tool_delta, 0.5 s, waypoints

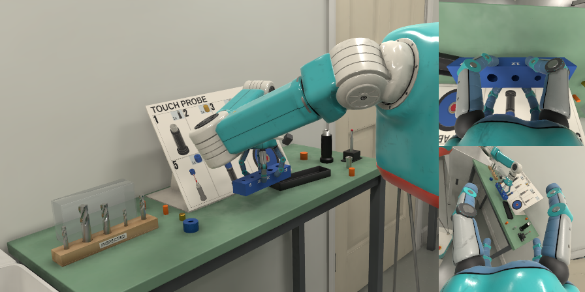R 674 184 1310, -98 17 -6, -4 14 99, 126, tips 0 -73 123, 72 0 123, 0 72 123, -72 0 123. L 90 419 1260, 1 100 0, 1 0 -100, 58, tips 0 37 122, 37 0 122, 0 -35 122, -34 0 123. Base. Camera 493, -1 26 97, 100 6 0

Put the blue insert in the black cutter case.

R500500500500500500500 L599392494502500523486t500472489i460500480m500539480r539500479 B500500500
